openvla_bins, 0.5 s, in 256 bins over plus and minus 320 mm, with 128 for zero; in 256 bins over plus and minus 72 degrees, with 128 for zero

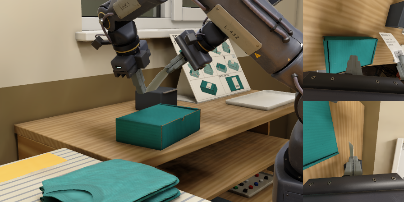R 56 -98 1193, -67 51 53, -51 -84 16, 0. L -28 -34 1078, 25 79 57, 48 -61 64, 0. Base. Camera 326, 1 -98 -20

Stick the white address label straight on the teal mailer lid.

125 138 97 128 128 128 0 128 128 128 128 128 128 0 128 128 128
